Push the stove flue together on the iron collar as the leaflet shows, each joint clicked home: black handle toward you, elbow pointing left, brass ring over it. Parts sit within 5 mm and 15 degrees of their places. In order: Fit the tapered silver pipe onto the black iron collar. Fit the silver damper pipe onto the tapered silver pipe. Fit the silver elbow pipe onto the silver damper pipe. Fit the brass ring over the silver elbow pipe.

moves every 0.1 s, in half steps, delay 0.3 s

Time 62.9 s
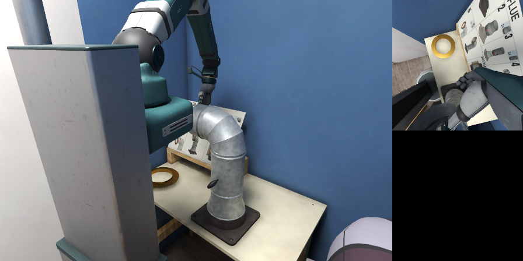C522 R500573487484558420505581558087t515488623i521591625m505591625e490457452

R436534541536488491500t500512500i500495500m500495500
R435542543536488494500t500512500m500496500
R435554548536490494500t500512500i500497500
R435564548537490496500i500493500m500496500
R438574547536492498500t500503500i500499500m499500500
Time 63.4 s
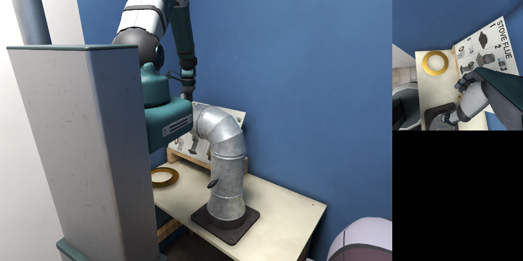C522 R483581499498581442503558581056t515508624i521579625m505579625e478453451

R440580546533492499500t501507499i500496499m500498499
R445584546532492500500t500501500i500503500m500501500
R448586546531494502500
R449588544530496504500
R450590542528494503500
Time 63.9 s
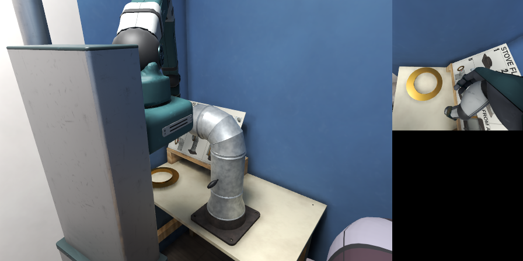C522 R468601513504595469496531595042t515518624i521574625m504576625e469464460

R450590542528494503500
R452588542527496505500
R458588536526496504500
R464586530523496504500
R475582523517498503500
